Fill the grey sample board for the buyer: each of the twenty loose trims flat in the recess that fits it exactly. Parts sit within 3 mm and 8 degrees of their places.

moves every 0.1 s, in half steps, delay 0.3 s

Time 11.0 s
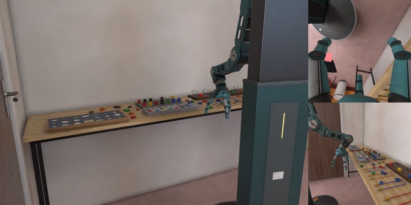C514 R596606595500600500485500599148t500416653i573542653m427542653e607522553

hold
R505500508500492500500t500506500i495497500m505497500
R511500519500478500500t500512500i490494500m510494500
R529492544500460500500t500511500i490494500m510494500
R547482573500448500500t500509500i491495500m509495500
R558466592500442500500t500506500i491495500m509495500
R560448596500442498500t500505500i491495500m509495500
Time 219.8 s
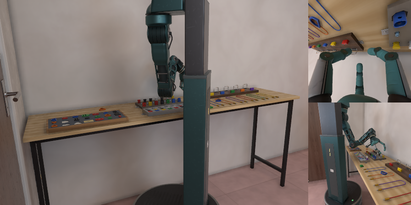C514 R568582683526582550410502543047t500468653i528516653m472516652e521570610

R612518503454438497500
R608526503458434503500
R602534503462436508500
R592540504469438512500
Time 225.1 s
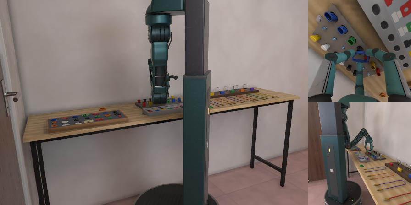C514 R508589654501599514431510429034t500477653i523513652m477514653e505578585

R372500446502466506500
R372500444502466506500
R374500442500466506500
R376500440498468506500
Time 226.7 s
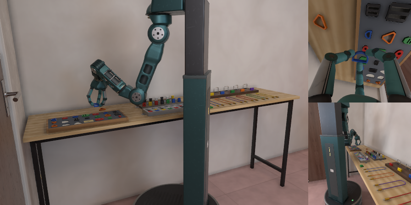C514 R409589600481598506498505400034t500477653i523513652m477514653e471571575

R404512412495496482500
R419514423497498482500
R442516444497500486500
R466516466499500492500
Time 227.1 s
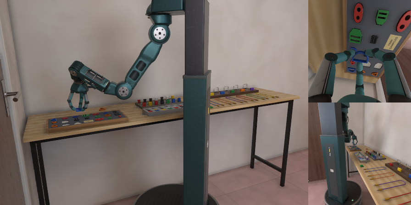C514 R388591582490600501503502400034t500477653i523513652m477514653e452558568

R485508487500500496500
hold
hold
hold
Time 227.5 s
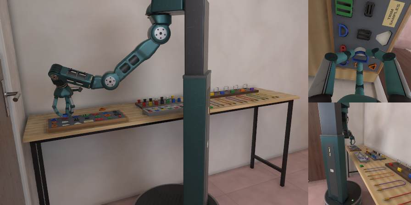C514 R378595571500600501504501400034t500477653i523513652m477514653e442548563

R500516502
R500532504
R500534504
R500524502
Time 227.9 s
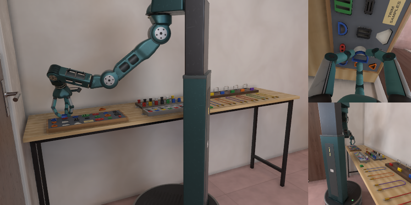C514 R377595571500600500504500400034t500477653i523513652m477514653e442548563

R500514500
R500508500
R500504500
hold
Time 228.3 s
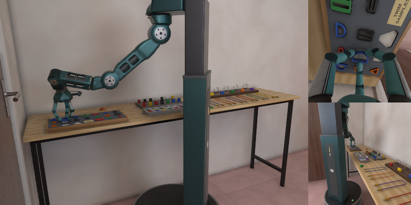C514 R377601572500600500504500400034t500477653i523513652m477514653e443549564

R500500500500498500500
hold
hold
R500500498
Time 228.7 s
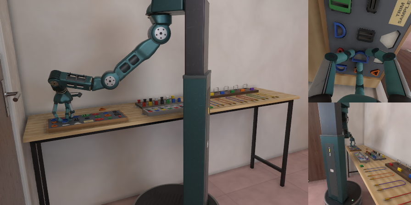C514 R377601572500600500504500400034t500477653i523513652m477514653e443549564

hold
hold
hold
Rt500501500i499500500m501500500
Rt500499500
